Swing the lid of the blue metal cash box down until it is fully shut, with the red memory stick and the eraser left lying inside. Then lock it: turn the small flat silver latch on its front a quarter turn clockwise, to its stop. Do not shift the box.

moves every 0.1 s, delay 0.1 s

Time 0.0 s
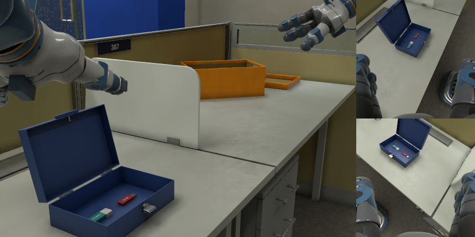C518 R569529492416555500492488599114t500428616i515570617m485570617e648459435 L463531371504554584600498496115t500572616i515429617m485429617e533475322

hold
R497501500499501500500t500505500i500494500m500494500
R492502499497503499500t500511500i500488500m500488500
R483505498494505498500t500511500i500489500m500489500
R473509497490508498500t500510499i500490499m500490499
R466511497487510497500t500510499i500490499m500490499
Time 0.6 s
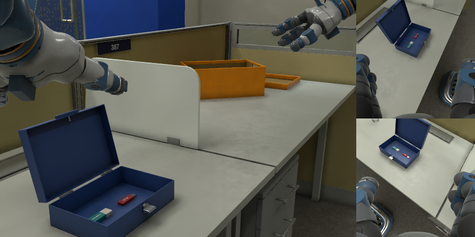C518 R562531491418557501500498600095t500440616i515558618m485558618e646459438 L463531371504554584600498496115t500572616i515429617m485429617e533475322

R464512496486512497500t500511500i500489500m500489500
R462512496487513497500t500511500i500488500m500488500
R461512496487513498500t500512500i500488500m500488500
R460512496487513499500t500511500i500488500m500488500
R460512496487514499500t500512500i500488500m500488500
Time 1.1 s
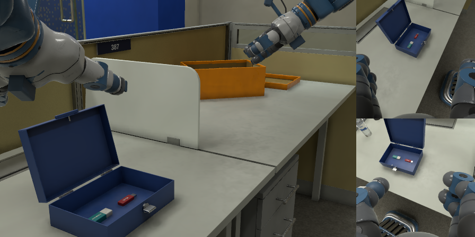C518 R540538489421562505524523594063t500456616i515542618m485542618e636462451 L463531371504554584600498496115t500572616i515429617m485429617e533475322

R460512496487514499500t500512500i500488500m500488500
R460512496487514500500t500503499i500497499m500497499
R459513496488514501500t500511497i500491498m500491498
R459513496488514502500t500505500i500496500m500496500
R459512495488514503500t500508498i500494499m500494499
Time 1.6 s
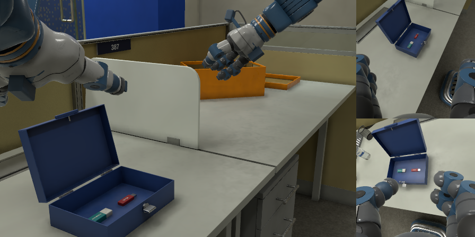C518 R518546486423563510547545576039t500469615i515530617m485530617e621468462 L463531371504554584600498496115t500572616i515429617m485429617e533475322

R459512496488515503500t500500501i500499501m500499501
R459512498488515504500t500505499i500496499m500496499
R459512497488514505500t500498501i500501501m500501501
R459512497488514505500
R459512497488513505500
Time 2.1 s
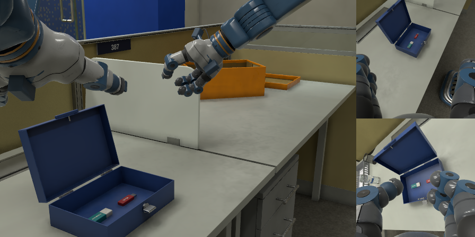C518 R495554484423561517560563548036t500470615i515529617m485529617e605484477 L463531371504554584600498496115t500572616i515429617m485429617e533475322

R459512496489513506500i500501500m500501500
R459513497489513507500
R460512497488513507500
R460512497488513507500
R460512496488512508500
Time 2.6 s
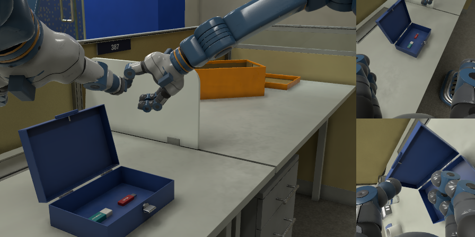C518 R472561482421557522560578516038t500469616i515530617m485530617e587502480 L463531371504554584600498496115t500572616i515429617m485429617e533475322

R460512496488512508500
R462512497488512508500
R465511497489510508500
R472509498492508507500
R482505499495506505500
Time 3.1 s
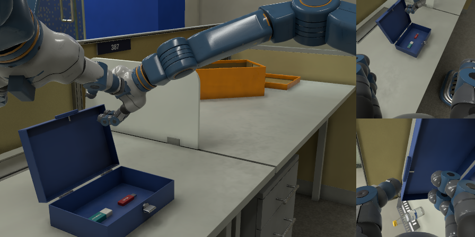C518 R452567480418551527549586487038t500469616i515530617m485530617e571520475 L463531371504554584600498496115t500572616i515429617m485429617e533475322

R491502500497503502500
R497500500
hold
hold
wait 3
R501499500
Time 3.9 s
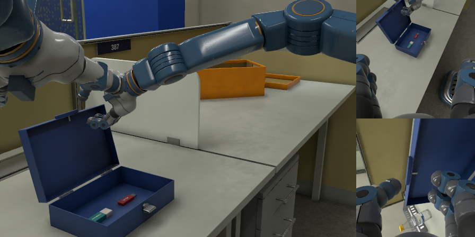C518 R450568480418550528548586484038t500469616i515530617m485530617e569522473 L463531371504554584600498496115t500572616i515429617m485429617e533475322

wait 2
R499499500
R496501503
R491504506
R483508510
R477511514
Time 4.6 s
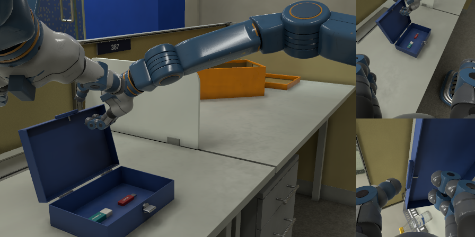C518 R445570483418550528548586484038t500469616i515530617m485530617e565525470 L463531371504554584600498496115t500572616i515429617m485429617e533475322

R477513515
R480513513
R487513508
R495511503
R502503498
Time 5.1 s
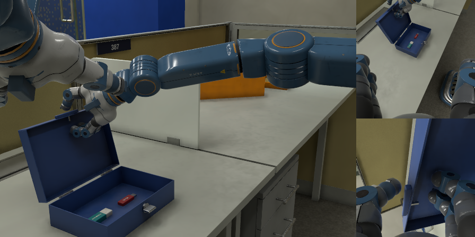C518 R437577488418551528548586484038t500469616i515529617m485530617e557538459 L463531371504554584600498496115t500572616i515429617m485429617e533475322

R509499494
R517496490
R524494487499500499500
R528493483499501497500
R530494481499501495500
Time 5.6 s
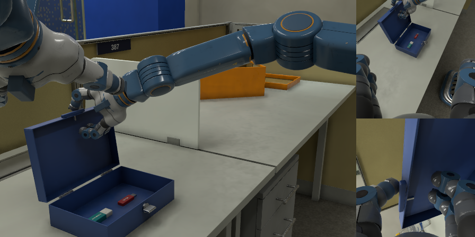C518 R447575482419552528549585483039t500468616i515529617m485530617e565526470 L463531371504554584600498496115t500572616i515429617m485429617e533475322

R531496479498502495500t500502500
R532498477497504495500
R531501475498505496500
R530505475499506497500
R529511475500506500500
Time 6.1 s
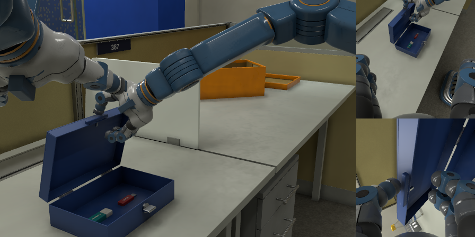C518 R464575470426559533554581476038t500469616i515529617m485530617e573515475 L463531371504554584600498496115t500572616i515429617m485429617e533475322

R528516476501506502500
R526522477502506503500
R523526479502506503500t500499500e495519502
R519530482501505502500e493521500
R515533486500504500500e492521498
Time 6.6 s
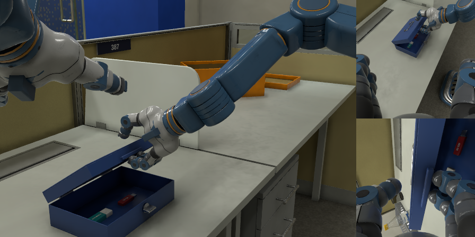C518 R477588458427554542547584473039t500469616i515531618m485530617e571521476 L463531371504554584600498496115t500572616i515429617m485429617e533475322

R511532489499502498500
R508530493498501498500
R506526496498501498500i500498500
R504521498499501498500
R501516499500500498500m500498500
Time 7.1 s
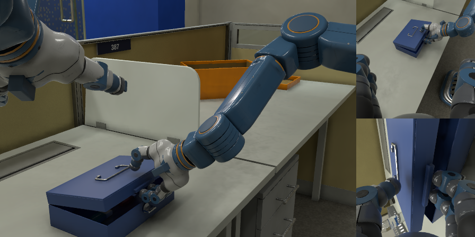C518 R482604455430558543549582470040t500468616i515531618m485531618e569531475 L463531371504554584600498496115t500572616i515429617m485429617e533475322

R500513500
R502509499i499498499
R505505498i499497499
R510502494500502501500m500497499
R514499492500504501500
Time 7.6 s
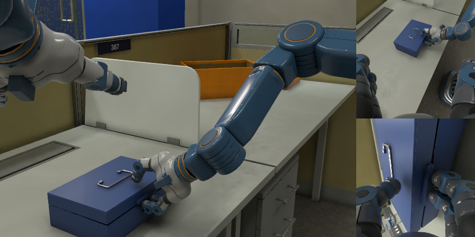C518 R485608453431558544548582469038t500468616i515529617m485529617e568534475 L463531371504554584600498496115t500572616i515429617m485429617e533475322

R515500491499509501500i500499500m500499500
R515503491498513501500i500501500m500501500
R511504492499513501500
R507503495499510501500
R504501498499506500500
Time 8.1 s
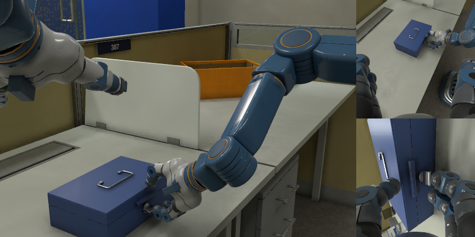C518 R490609449439557555540582459038t500468616i515529617m485529617e565538471 L463531371504554584600498496115t500572616i515429617m485429617e533475322

R502500499500502500500 L501499500
hold
hold
R501501500500504500500t500503500i500498500m500497500
R502503499499509501500t500506500i500495500m500495500
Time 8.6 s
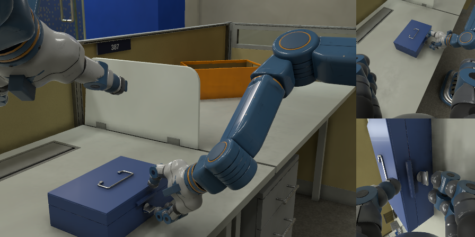C518 R491610449442558557538582457038t500469616i515529617m485529617e564539470 L463531371504554584600498496115t500572616i515429617m485429617e533475322

R503506498498514501500
R504507497498518501500t500506500i500495500m500495500
R505507497498519502500i500495500m500495500
R504508498498519502500t500503498i500498499m500498499
R503509498498519501500t500508497i500494498m500494498
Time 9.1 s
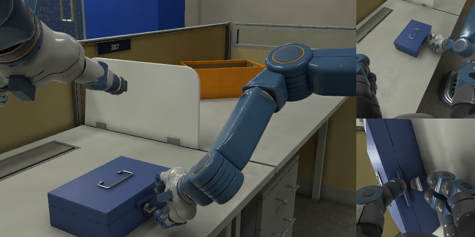C518 R493613448461559571520581444024t500476616i515523617m485523617e559547462 L463531371504554584600498496115t500572616i515429617m485429617e533475322

R503510499498518501500t500502500i500499500m500499500
R499508501498514502500t500504499i500497499m500496499
R495507504499510502500t500506497i500495498m500494498
R492505505500505501500t500498501i500500501m500501501
R491503505501502501500t500496502m500502501
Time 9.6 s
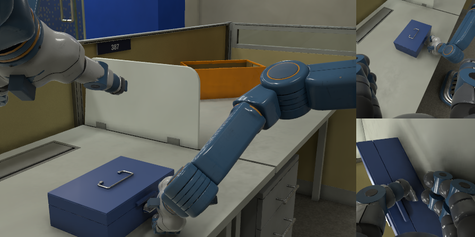C518 R491618449477560577504579439013t500482614i515519616m485518616e555553455 L463531371504554584600498496115t500572616i515429617m485429617e533475322

R491500505501501501500
R493499504500501501500
R496500502
hold
hold
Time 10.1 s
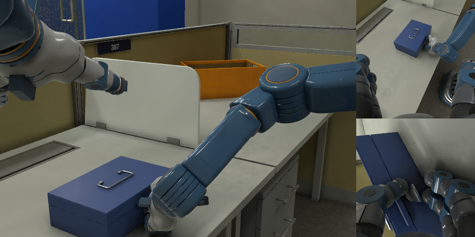C518 R488618451477559577502580440020t500478616i515521617m485521617e555554453 L463531371504554584600498496115t500572616i515429617m485429617e533475322

R499499501502497497500t500503500i500497500m500498500
R499499501503494494500t500505500i500495500m500496500
R498499501502493494500
R498500502501494494500t500504500i500495500m500495500
R499500502497496499500t500504500i500494501m500495500
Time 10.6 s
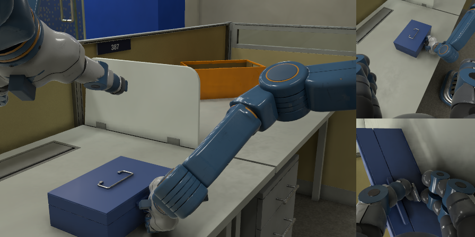C518 R488618451476559577514581443011t500483615i515516618m485517617e555552453 L463531371504554584600498496115t500572616i515429617m485429617e533475322

R499500502492497504500m500495500
R499500502488498507500t500501499i500497498m500498499
R499500502486498509500t500506496i500494495m500494496
R500501502485498511500t500510493i500492493m500490493
R500501502484499511500t500507495m499491494
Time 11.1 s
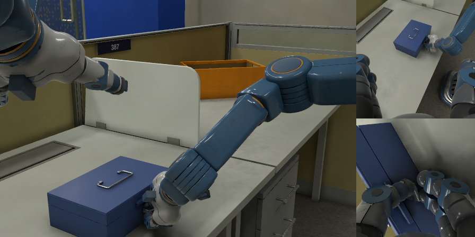C518 R488618452463569562507569428000t500489613i515509615m485514616e561551465 L463531371504554584600498496115t500572616i515429617m485429617e533475322

R500500501484500511500t500503499i500498499m499494497
R500499500485499511500t500499501i500502502m500497499
R500499500486499511500
R500500500485500511500t500501500i500501501m501495498
R500500501485500511500t500503499i500499500m500494497
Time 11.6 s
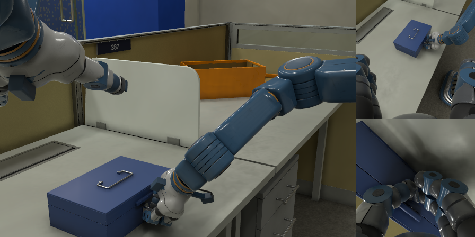C518 R488619452448575541495545411000t500489613i515508614m485514617e572553477 L463531371504554584600498496115t500572616i515429617m485429617e533475322

R500500501485499511500t500503498i500498499m500493496e525514518
R500500500485499511500t500504498i500498498m500492495
R500500500485500510500t500503499i500499499m501493496
R500499500485500510500t500498501i500502501m501496498
R500499500485500510500t500498501
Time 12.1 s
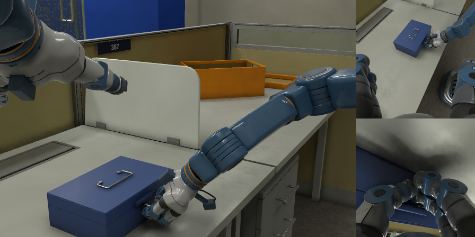C518 R488619452433572519490516402000t500490613i515507613m484513616e585561485 L463531371504554584600498496115t500572616i515429617m485429617e533475322

R500499500484500509500t500499500m501495497
R500499500484500509500t500501500i500500501
R500499501484499509500t500502499i500499500m500493496
R500499501484499508500t500504498i500498499
R501499501484498507500m500492496
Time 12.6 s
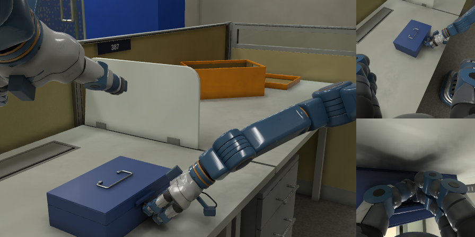C518 R488620452422563498490484402000t500489614i515508615m485513617e597570488 L463531371504554584600498496115t500572616i515429617m485429617e533475322

R501499500484497507500t500502499m500493497
R501498501485498506500t500503498m500493496
R501498501488499505500t500502499i500500501m500493496
R501499500493499503500
Rt500501500i500502501m499494496
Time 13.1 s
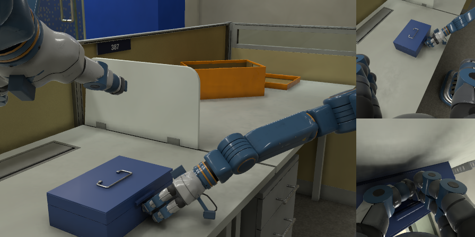C518 R488620453417553481495461408000t500488614i515507615m486514618e604573489 L463531371504554584600498496115t500572616i515429617m485429617e533475322

Rt500499501i500503501m499495497
hold
R501499500
Rm499496498
Rm499498499
R501500499i500499500m500499500
R503500498t500499500i500501500m500501500
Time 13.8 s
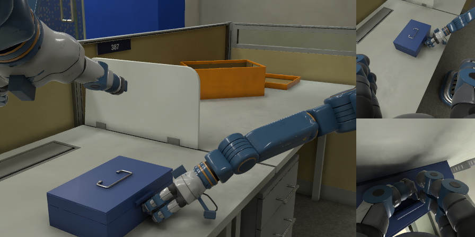C518 R488620453417553481496461408003t500487615i515510616m485515618e604573490 L463531371504554584600498496115t500572616i515429617m485429617e533475322

R507499496t500498500m500501500
R511497492502500500500t500497500i500503500m500502500
R515495490507501499500t500496500i500505500m500504499
R517493489511501498500t500490500i500511501m500509499
R516491490514501497500t500486501i500517502m500513500
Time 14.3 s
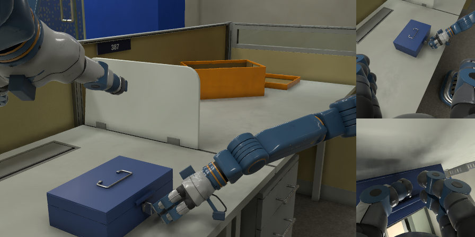C518 R495618448418556487494469405012t500482615i515514615m485519617e608576489 L463531371504554584600498496115t500572616i515429617m485429617e533475322

R515490490516502496500t500482500i500520502m500517500
R514489490516502496500t500484500i500519501m500515500
R514488491516502497500
R514488492516502497500
R511490492513502497500t500497500
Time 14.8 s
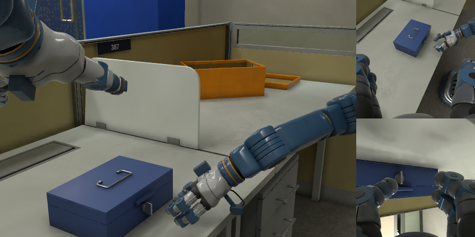C518 R503611443422562508490500400050t500463616i515536617m485536617e604573490 L463531371504554584600498496115t500572616i515429617m485429617e533475322

R508493495509501498500
R505496497505501499500
hold
hold
hold
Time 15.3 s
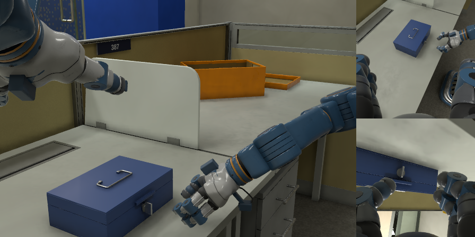C518 R505609442423562515489509401053t500461616i515537617m485537617e601572489 L463531371504554584600498496115t500572616i515429617m485429617e533475322

hold
hold
R500500499
hold
hold
R500500500
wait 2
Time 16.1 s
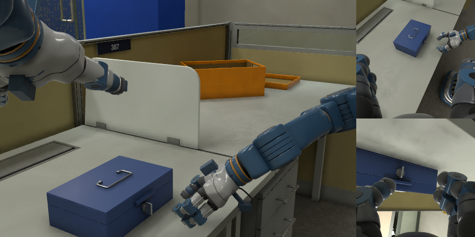C518 R505610442423562514488509401053t500461616i515537617m485537617e601572489 L463531371504554584600498496115t500572616i515429617m485429617e533475322

hold
hold
hold
hold
hold
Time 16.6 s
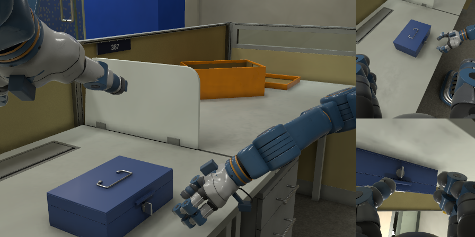C518 R505610442423562514489509401053t500461616i515537617m485537617e601572489 L463531371504554584600498496115t500572616i515429617m485429617e533475322

done
